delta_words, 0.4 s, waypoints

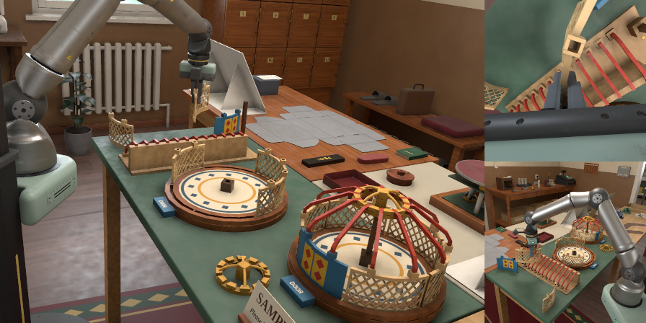R -109 444 1523, 1 100 2, 100 0 -9, 6. Base. Camera 596, 4 39 92, 100 -10 0

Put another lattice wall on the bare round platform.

R right 53 up 34 near 102 cw 43 close 6 B500500500
